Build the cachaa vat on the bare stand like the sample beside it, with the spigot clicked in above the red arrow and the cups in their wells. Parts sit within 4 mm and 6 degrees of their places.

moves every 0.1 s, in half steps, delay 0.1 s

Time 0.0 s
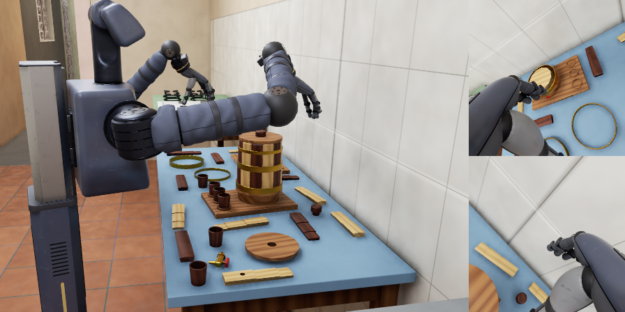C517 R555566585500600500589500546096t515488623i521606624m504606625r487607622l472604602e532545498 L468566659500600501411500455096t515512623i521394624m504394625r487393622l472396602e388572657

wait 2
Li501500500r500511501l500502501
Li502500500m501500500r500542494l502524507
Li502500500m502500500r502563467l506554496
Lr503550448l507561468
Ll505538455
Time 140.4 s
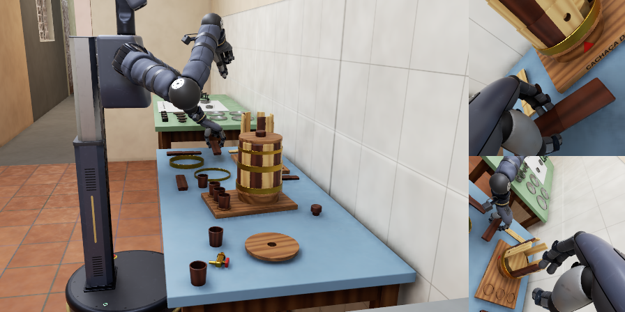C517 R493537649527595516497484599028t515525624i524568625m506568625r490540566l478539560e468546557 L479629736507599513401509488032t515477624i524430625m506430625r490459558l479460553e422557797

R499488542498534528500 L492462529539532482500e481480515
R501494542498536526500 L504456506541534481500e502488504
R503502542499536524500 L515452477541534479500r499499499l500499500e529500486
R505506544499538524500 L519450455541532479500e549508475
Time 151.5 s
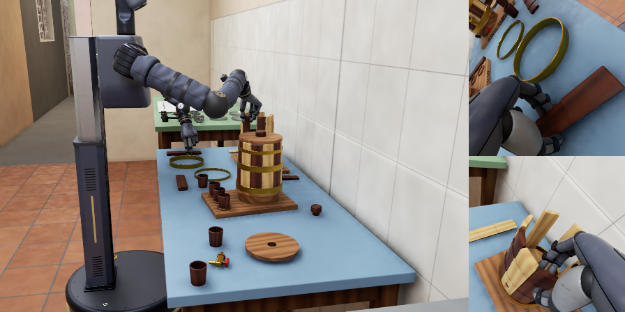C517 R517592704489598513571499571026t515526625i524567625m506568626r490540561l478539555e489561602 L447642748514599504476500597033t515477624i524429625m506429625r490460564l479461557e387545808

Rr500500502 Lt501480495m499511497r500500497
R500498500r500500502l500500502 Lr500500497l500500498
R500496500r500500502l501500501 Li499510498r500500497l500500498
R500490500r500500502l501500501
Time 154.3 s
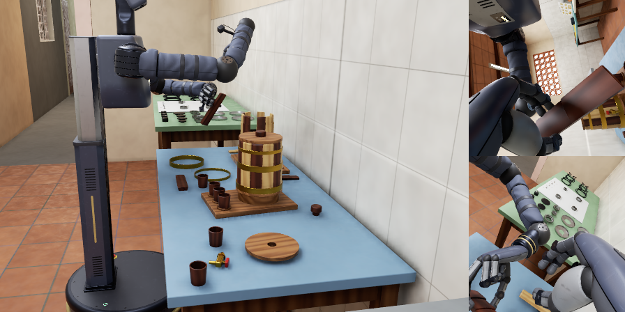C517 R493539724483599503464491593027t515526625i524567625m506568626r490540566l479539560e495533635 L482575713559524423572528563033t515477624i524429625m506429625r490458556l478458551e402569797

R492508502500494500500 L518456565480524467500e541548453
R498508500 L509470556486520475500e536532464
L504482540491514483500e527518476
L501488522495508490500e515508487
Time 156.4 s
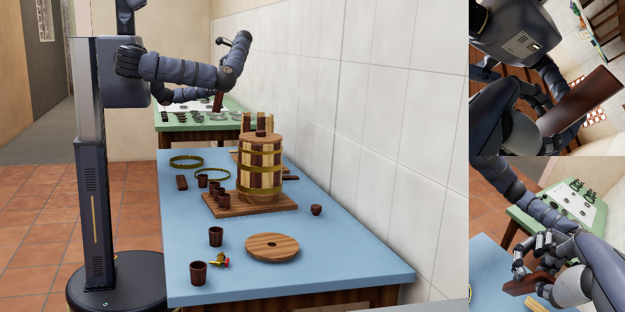C517 R489551726482598504459488590006t515536624i524557626m507557625r490540565l479539559e494542635 L486563729543495410590514542033t515477624i524429625m506429625r490458556l478458551e413580786

Rm499488495r500500497l501500497
Rr500500497 Lt500484496i499508498m500508498r500499500
Rr500500497l501501498 Lt500495499i500503499m500503499
Rm499488494r500500497l500500498 Lt500501500i500499500m500499500r500501500
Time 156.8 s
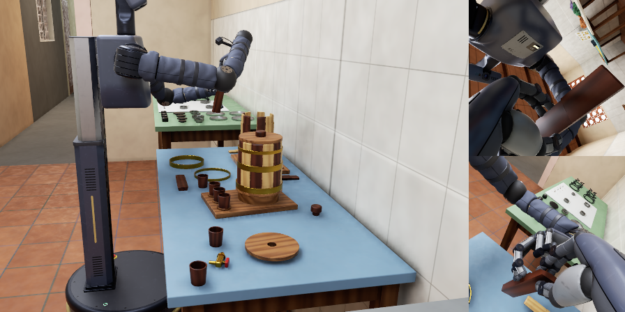C517 R489551726482598505459488590005t515537624i524557625m506557626r490540561l479539555e494542635 L486563729543495410590514542033t515477624i524429625m506429625r490458556l478458551e413580786

Lt500502500i500498500m500498500r500501500
Rr500501497l500500498 Lt500503500i500497500m500497500
L500500500t500504500i500496500m500496500
Lt500508500i500492500m500492500r500500503l500502504
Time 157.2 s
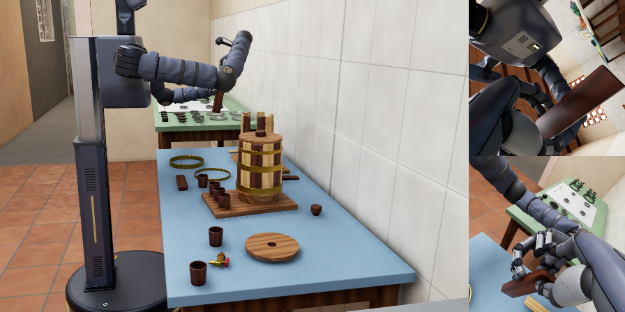C517 R489551726482598504459488590005t515537624i524557625m506557625r490540558l479539553e494542635 L486562729543495410590514542038t515480624i524427625m506427625r490458556l478458550e413580786

Rt502521492r500501499l500501499 Lr500501504l500501503
Lr500501507l501502505
Ll501501502
Rr499501499l500501499 Lr500501504l500500502
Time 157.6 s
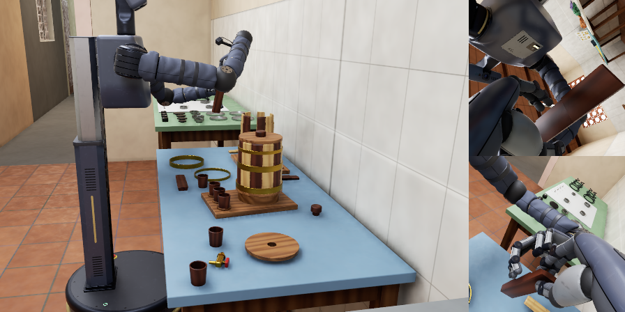C517 R489551726482598504459488590005t515537624i524557625m506557625r490541557l479540552e494542635 L486563729543495410590514542053t515487624i524419625m506419625r490459561l478460554e413580786

Lr500500502l500500502
L498500504r500500502e500508492
L495500512e495512490
L491504521500498500500r500500501l500500502e490510495
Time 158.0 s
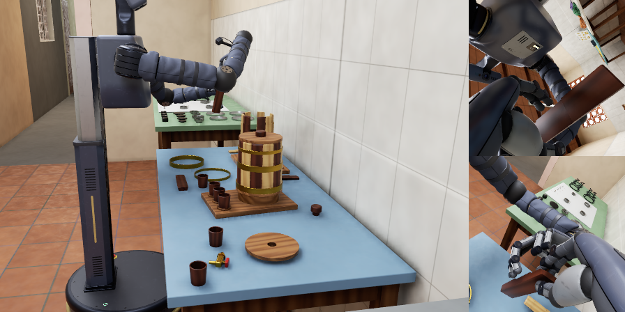C517 R489551726482598504459488590005t515537624i524557625m506557625r490542556l478541551e494542635 L486562729543495410590514542054t515488624i524419625m506419625r490460565l478460557e413581786

L492510531504494506500e484508499
R502500502 L495518542507490512500e480508501
R510510507e500494502 L503532548511484519500e475498510
R523522515500504496500e500494506 L513542549516478525500l501501501
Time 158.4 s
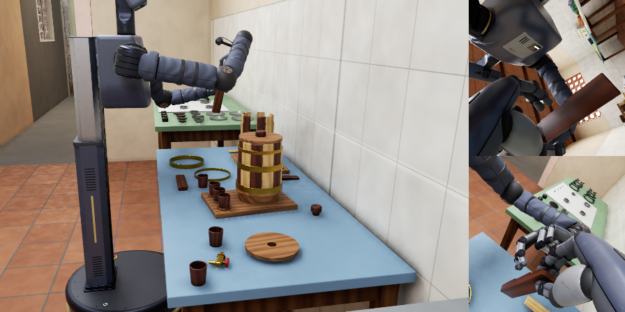C517 R489551726482598505459488590005t515537624i524557625m506557625r490542556l478541551e494542635 L485565736547499412587516546054t515488624i524419625m506419625r490460566l478460559e410583785

R540538524498508492500 L525550549520472531500
R554552535497510490500 L535558544522468537500
R567564544497512488500e490500537 L540560538524466539500
R573574548495514488500e492476535 L546560535524466539500
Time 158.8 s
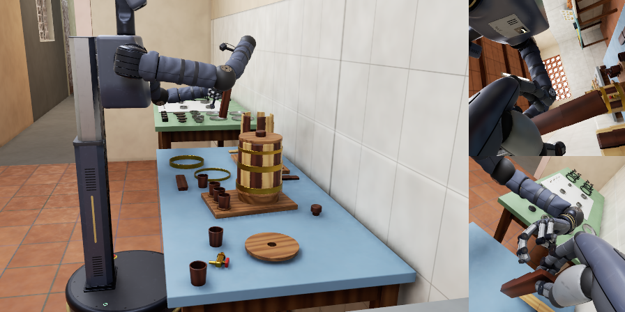C517 R497559731486599504463491592005t515537624i524557625m506557625r490542556l478541551e493542638 L490576746561523424571527565054t515488624i524419625m506419625r490460566l479461560e404580789

R577576539495514486500e494466534 L550560529524468539500
R580572529497514486500e492466535 L552560525524468537500
R571562512499512488500e493478522 L553560519524466537500
R558548496499510490500e497488510 L553562517524466537500
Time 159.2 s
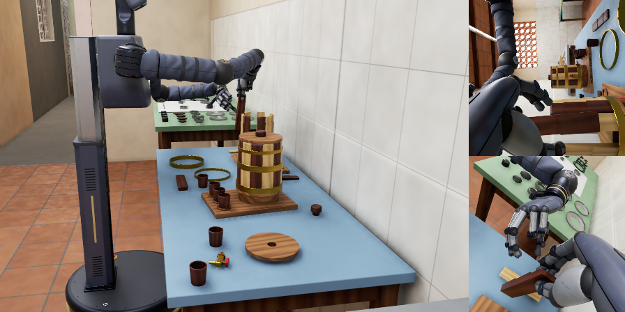C517 R513575740495600501471497596005t515537624i524557625m506557625r490542556l478541551e491536647 L501591754566553446545530584054t515488624i524419625m506419625r490460566l479461560e406576792

R539532484500506492500e502498492 L553566513524466537500
R525518476500504496500 L551568513522466537500
R513508479 L549568513522466539500
R505502486t501521492m499487493r500501500l500501500 L547570513524466539500
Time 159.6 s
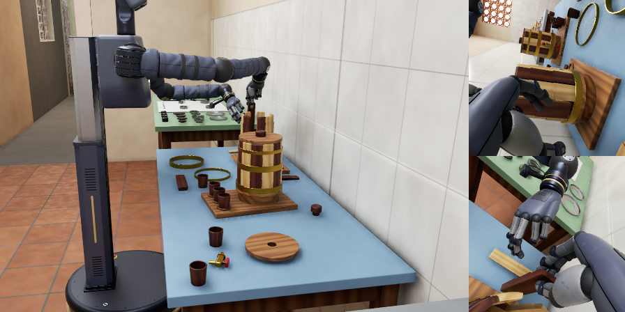C517 R523583738500600501476499597005t515537624i524557625m506557625r490542556l478541551e491535647 L512606759558577473514523596054t515488624i524419625m506419625r490460566l479461560e413574791

L545572511524468535500
R498500498 L539572512522472531500
L529562510516478525500
L520550507511484519500
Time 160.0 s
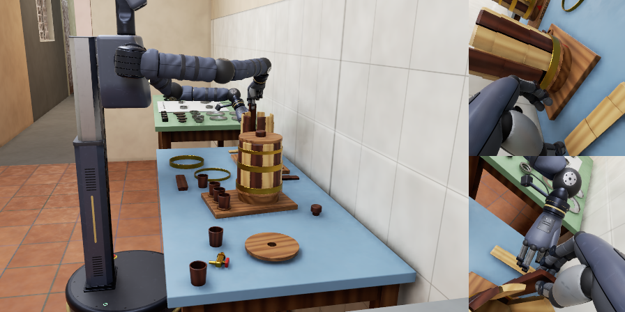C517 R523583736501600501477499597005t515537624i524557625m507556625r490543556l478542551e492536645 L521622763538592498487507599054t515488624i524419625m506419625r490460566l479461560e425573786

L510536503509490511500
L504522502
L500510500502498500500
hold
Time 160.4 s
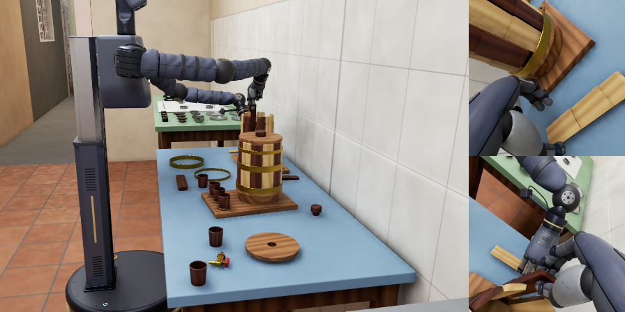C517 R523583736500600501477499597005t515537624i524557625m507556625r490543556l478542551e492536645 L523631764529596506479500598054t515488624i524419625m506419625r490460566l479461560e430574782

hold
hold
L500506500t500498500i500501500m500501500
R502500500500498498500 L500514498t500491499i499504500m500504499r500500499l500499499
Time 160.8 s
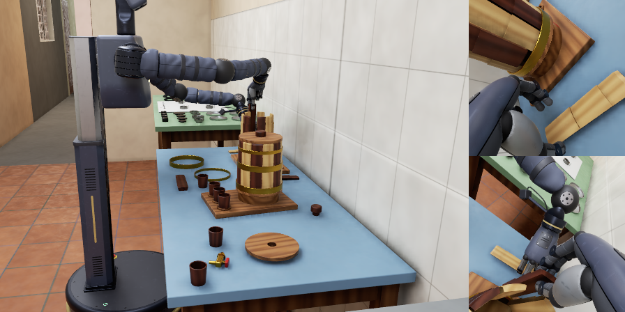C517 R523583736500600501477499597005t515537624i524557625m507556625r490543556l478542551e492536645 L523631764529595507478499598054t515488624i524419625m506419625r490460566l479461560e430574782

R502500500500496498500 L500524498498502500500t500497500i500501500m500501500r499500500
R502502498502496498500 L502530498t500490499i500505500m500505499r500500499l500500499
R504504492 L502530500t500502501i500501501m500501501r500500501l500500501
R505508486500498500500 L500528500
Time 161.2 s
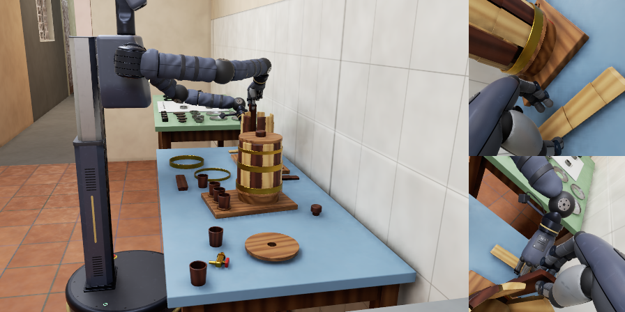C517 R524584736502600501474499597005t515537624i524557625m507556625r490543556l478542551e492536645 L523637764529596506479501598042t515480624i524423625m506423624r490460565l479461559e431575780

R503508484 L500522500i500499500
R501510486 L500516498t500502500
R501508490 L498508500
R501506490
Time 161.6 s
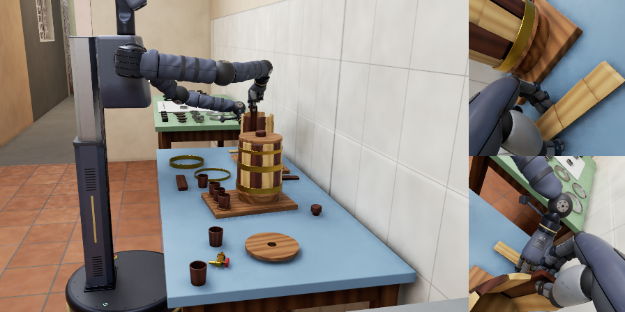C517 R525586733502600501474499597005t515537624i524557625m507556625r490543556l478542551e492537642 L524641764529596506479500598047t515484625i524423625m506422626r490460566l479461560e432577778

R502504492
R502506494 L500500500
R502512498
R500516502
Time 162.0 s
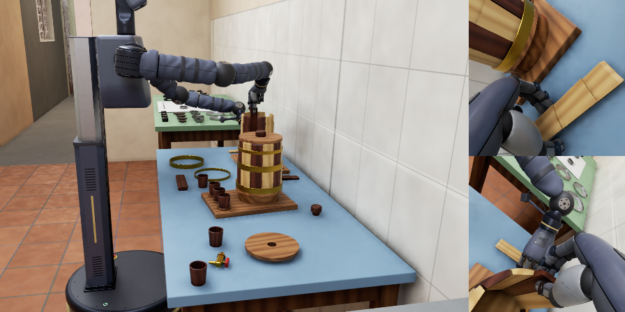C517 R525587731502600501474499596005t515537624i524557625m507556625r490543556l478542551e493538641 L523641764529596506479500598047t515484625i524422625m506422626r490460566l479461560e432577778

R498520504
R498520504
R500516502
R500508500t501520493
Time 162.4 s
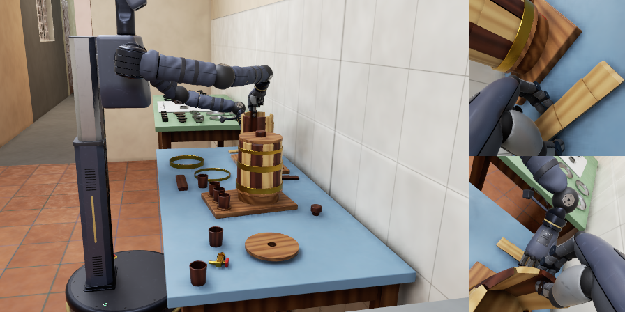C517 R525591732501600501474499597005t515537624i524557625m507556625r490543556l478542551e492541642 L523641764529596506479500598047t515484625i524422625m506422626r490460566l479461560e432577778

Li500499500
R500502500
hold
Li500501500
Rt501516495i499493497m499490495 Lt500495500i500504500m500505500
Rt500505498i500498499m500496498 Li500505500
Rt500499500i500501500m500501500 Lt500495500i500505500m500506500
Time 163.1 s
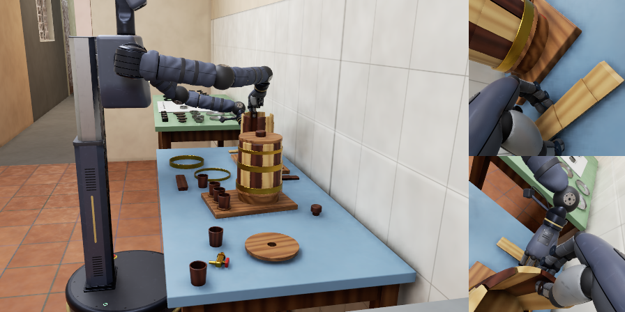C517 R525592732502600501474499596005t515536625i524557625m507556625r490543556l478542551e492541642 L523641764529596506479500598045t515483625i524423625m506423626r490460566l479461560e432577778

Rt500498500i500502500m500502500 Lt500495500i500505500m500506500
Rt500497500i500504500m500504500 Lt500499500i500505500m500503500
Rt500496500i500504500m500504500 Lt500500499i500505500m500500499
Rt500491499i500509500m500509500r500498504l501498502 Lt500495499i500501500m500503499
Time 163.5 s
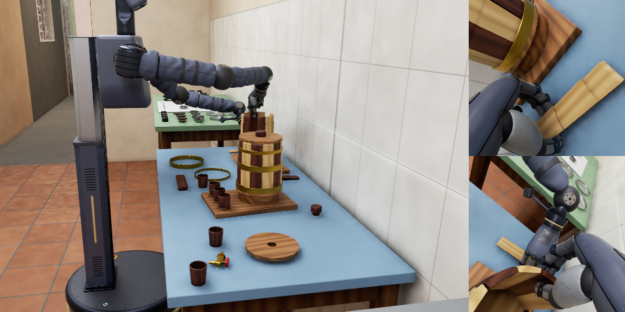C517 R525592732502600501474499596010t515533625i524559625m507559625r490543556l478542551e492541642 L523641764529596506479500598036t515480625i524429625m506428626r490460566l479461560e432577778

Rt500493499r500499504l501497504 Lt501486497i499504499m500507498r500500498l500500498
Rt500496500m499505500r500498507l500499504 Lt501478495i499508498m500511497r500500497
Rl500499503 Lt501477494i499510497m500512496r500500497l501500497
Rr500500503 Lr500500497
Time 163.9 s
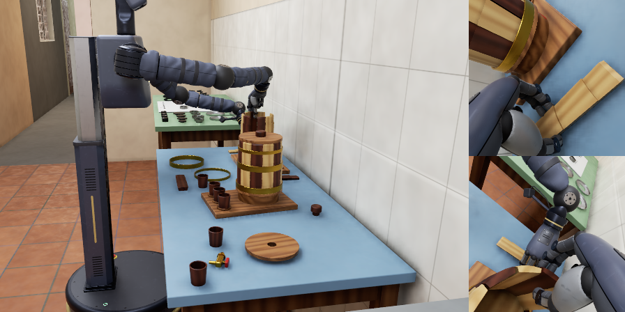C517 R525592732502600501474499596027t515526624i524568625m507567625r490541560l478540554e492541642 L523641764529596506479500598034t516478624i523429625m506429625r490460565l478461558e432577778

Rr500500502l501500502 Lm499512496r500500497l501499498
Rr500500502l501500502 Lr500500497l501500498
R500496500r500500502 Lr500500497l500500498
R500492500l500500502
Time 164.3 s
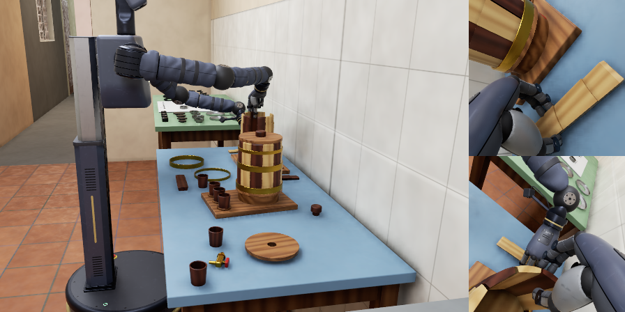C517 R525592732502600501474499596027t515526625i524568625m506567625r490540565l479539557e492541642 L523641764529596506479500598033t515478624i524430625m506429625r490460561l479460555e432577778

R500484500r500500501 Lr500499497l500500498
R498476498
R498468496500502500500e505480488 L500496500t502478495r500499498l500499498
R496464494502508502500e511476481 L500490500
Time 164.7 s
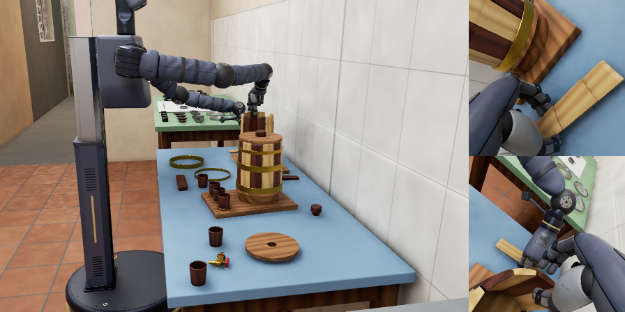C517 R525588732502600501474499597027t515526625i524568625m506567625r490540566l478539559e492540642 L523641764529596506479500598033t515478624i524430625m506429625r490459558l479460553e432577778

R491462491504514504500 L500478500e497488514
R485464487504522506500 L498464500r499499499l500499499
R481466479506528508500 L492446500502494504500
R477468477509534509500 L482432499503488510500
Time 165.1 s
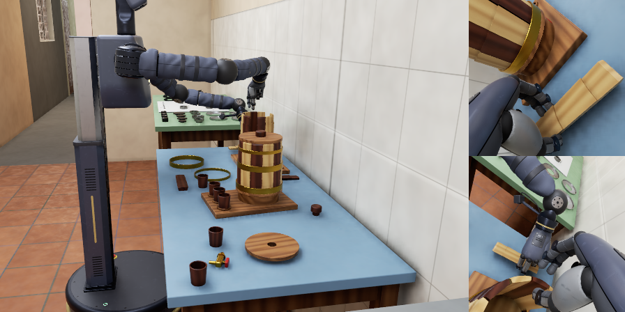C517 R523580730499600504487496599027t515526625i524568625m506567625r490540566l478539559e495535635 L523636764529596506479500598033t516478624i524430625m506429625r490458557l478459552e431575781

R474470476509536509500 L472420498505478518500r500499499
R474468476509536509500 L462416500507470524500
R476468475509538509500 L454414503510460525500
R478468475509538511500 L452416503510454527500
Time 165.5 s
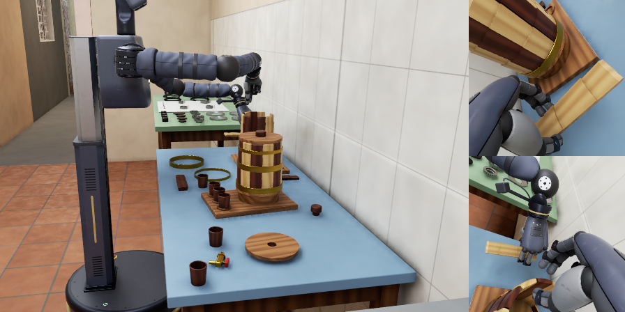C517 R517573725495599511513490599027t515526625i524568625m506567625r490540566l478539559e497532621 L516619765514598515462491592033t516478624i524430625m506429625r490457556l478458551e426569789

R480466475509538511500 L456420503512448525500
R483464477507538510500e495462456 L462426504511446519500
R485464477507536510500e496462464 L468434508511444513500e489468521
R485462479509536511500e494466466 L473440510511444509500
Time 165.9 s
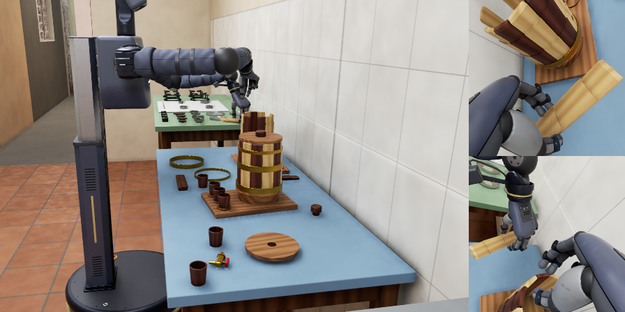C517 R513566720492598519541486590027t515526625i524568625m506567625r490540566l478539559e497525610 L506603766491597524433476571033t516478624i524430625m506429625r490457556l478458551e422562795

R487460481509538511500e494472470 L481442509508444506500
R491464481509538509500 L484452507508444500500
R495460484509538509500 L493456510508442494500
R497458488507538512500 L494462508505444490500
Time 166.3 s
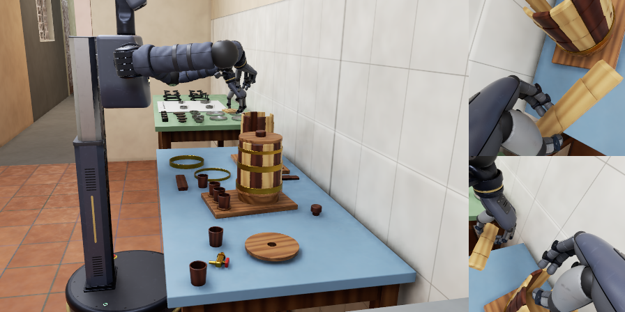C517 R511558716491596528565484574027t515526625i524568625m506567625r490540566l478539559e495519604 L501591768479595524411472536033t516478624i524430625m506429625r490457556l478458551e420556798

R502458494507538512500 L498466508503446484500
R504458500509536509500 L502470506501446480500
R506460508509536509500 L506476506497448476500
R509464513507538510500e500472528 L508478504494450472500
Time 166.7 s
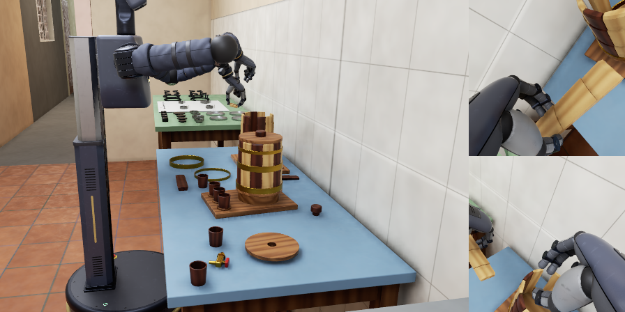C517 R511549715493593536584486553027t515526625i524568625m506567625r490540566l478539559e495515603 L502584769484597517401484497033t516478624i524430625m506429625r490457556l478458551e419555799

R509470523507538510500e500472540 L510482501492452470500
R508474532509536509500e501480548 L510484499490454467500
R504480536509536509500e499480554 L512488495488456465500
R502484538509538509500e498482562 L512488493486460463500
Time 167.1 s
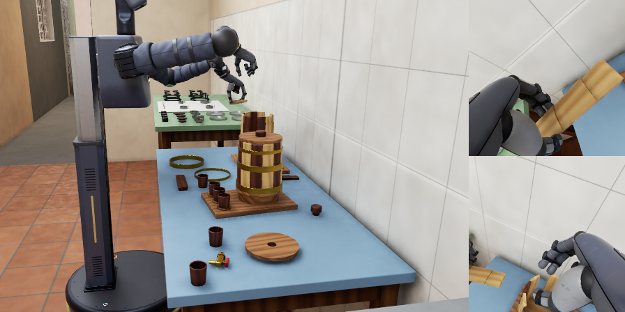C517 R514542721497590543596490527027t515526625i524568625m506567625r490540566l478539559e495510611 L504580769503600508407505463033t516478624i524430625m506429625r490457556l478458551e416557799

R498488540508538507500 L511488491483464459500
R495492542508536507500 L511490489479466457500
R491496543507536510500 L511494487477468457500
R491498543507538510500 L509496483475472457500t500479494
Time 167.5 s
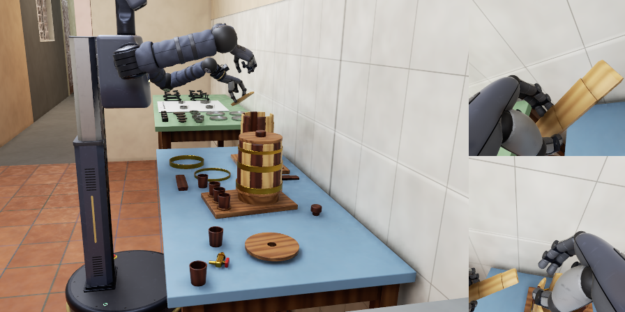C517 R513540730504588548600496500027t515526625i524568625m506567625r490540566l478539559e494507625 L508578767531595499425524438033t516478624i524430625m506429625r490457556l478458551e413563798

R488500541506536508500 L507496482473474456500
R488504539506530508500 L503496478471478456500
R492508533506522506500 L501500476469482456500e469540482
R495512524504516504500 L498500474467484456500e467542478
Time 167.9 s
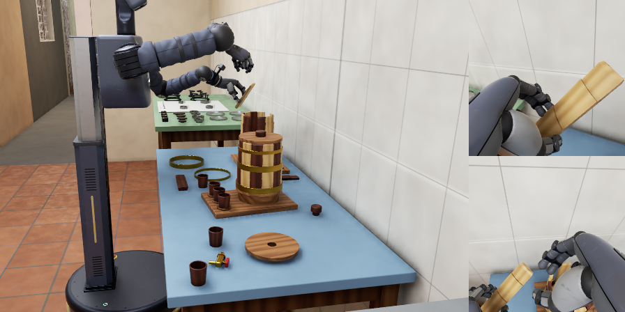C517 R511541740511585551596504474027t515526625i524568625m506567625r490540566l478539559e490507642 L511576762564576488450530419033t515478624i524430625m506429625r490457556l478458551e406573794

R499512514502508502500 L496502470465486456500e464550470
R500510508 L494504470463488456500e464554464
R500506502500500500500 L492504472467492460500e464550464
L493502476472494468500e470542464
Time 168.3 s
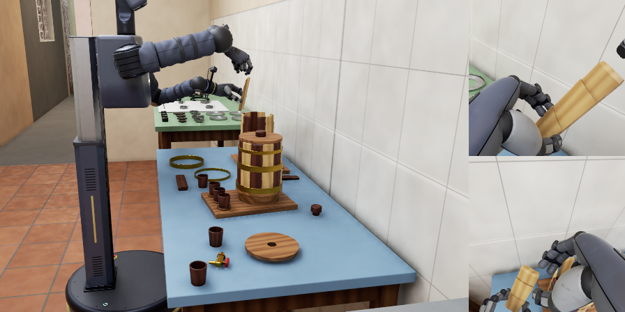C517 R511543742512585551595505470027t515526625i524568625m506567625r490540566l478539559e490508645 L511576756584551480464522409033t514478624i524430625m506429625r490457556l478458551e400581789

L493502482479496477500t502479495i499509498e478530471
L495502488487498485500e485520481
L500500494494498492500e493510490
L500500498
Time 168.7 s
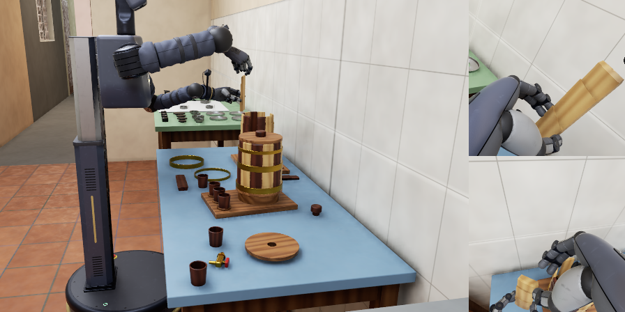C517 R511543742512585551595505470027t515526625i524568625m506567625r490540566l478539559e490508645 L510576753591534476469515406033t515478624i524430625m506429625r490457556l478458551e395588783

L500500500
hold
Rt500505500i500496500m500496500
R498504504500502500500t500506500m500495500
R499508510t500506500i500496500m500495500
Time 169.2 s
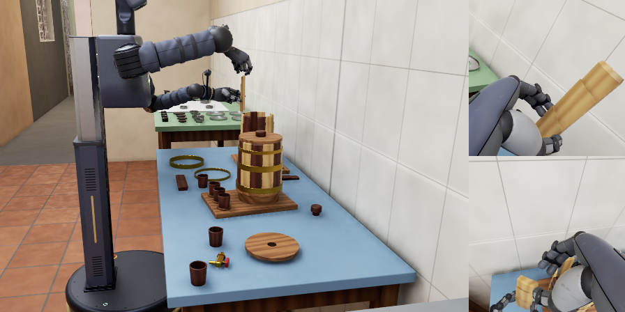C517 R511543742512585551595505470023t515528625i524566625m506565625r490540566l478539559e490508645 L510576753591534476470515406033t515478624i524430625m506429625r490457556l478458551e395589782

R499518518498504498500t500506500i500495500m500495500
R501526522496504498500t500505500m500495500
R501530522t500505500i500495500m500495500e490506529
R503530520498502500500t500505500i500495500m500495500 Lt503478494
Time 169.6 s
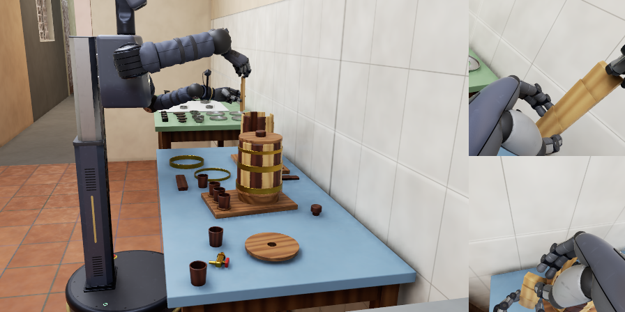C517 R511547746514586549595504468010t515535625i524561625m506559625r490540566l478539559e488509650 L510576753591534476470515406033t515478624i524430625m506429625r490457556l478458551e395589782

R503524514t500501500i500495500m500499500
R500516508t500503499i499499500m500498499
R500508504t501512496i499497498m500495497r500500499
Rt502520493i498493497m500492496r500500497l501500498
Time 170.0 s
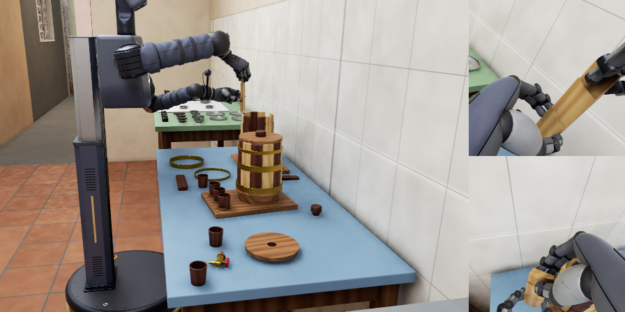C517 R511552749514586549594503467008t515535625i524558626m506558626r490540566l478539559e487511653 L510576753591534476470515406033t516477624i524430625m506429625r490457556l478458551e395589782

Rt503524490i498490496m499489495
Rt503523491r500500497l501501497
Rr500500497
Rl500500498
Rt503522491r500500497l500500498 Lt501484497i499507499m500510497
Lt500495499i500503500m500503499
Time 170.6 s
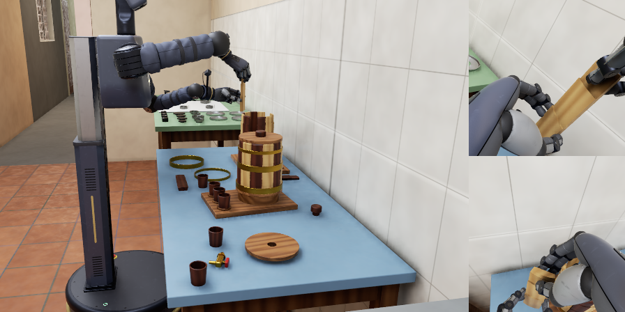C517 R512552749514586549594503467005t515537624i524558625m506558625r490540561l479540555e487511653 L510576753591534476470515406033t516478624i523429625m506429625r490457556l478458551e395589782

Rr500501497l500501498 Lt500501500i500499500m500499500
Lt500502500i500498500m500498500
Rr500501497l500501498 Lt500503500i500497500m500497500
Lt500504500i500496500m500496500
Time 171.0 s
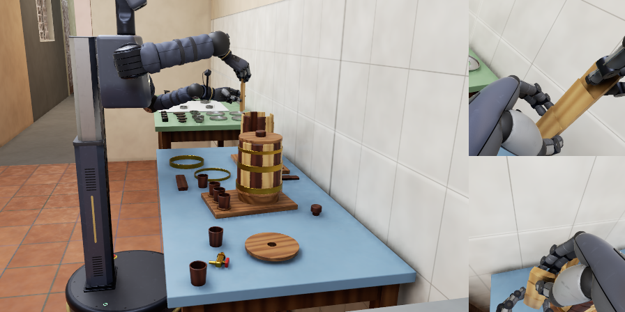C517 R512552749514586549594503467005t515538624i524558625m506558625r490541558l478541553e487511653 L510576753591534476470515406038t515480624i523428625m506427625r490457556l478458551e395589782

Lt500508500i500492500m500492500r500500503l500501501
Rr500501499l500500499 Lr500501504l501502505
Lt500504500r500502507l500501504
Lr500501504l500501503
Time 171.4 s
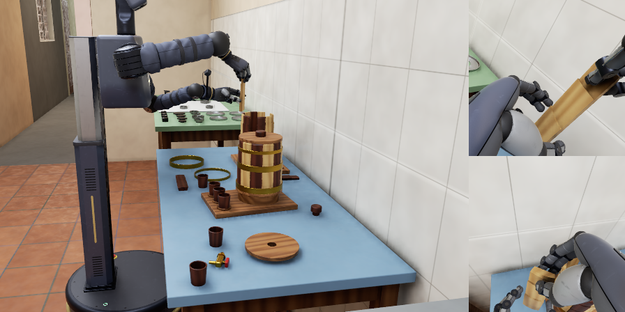C517 R512552749514586549594503467005t515538624i524558625m506558625r490542556l478542551e487511653 L510576753591534476470515406052t515487624i523420625m506419625r490458559l478460554e395589782

Li500499500r500499503l500500502
Lr500500502
L498498500r500500502l501500502
L494496500
L488496503r500500502l500500502
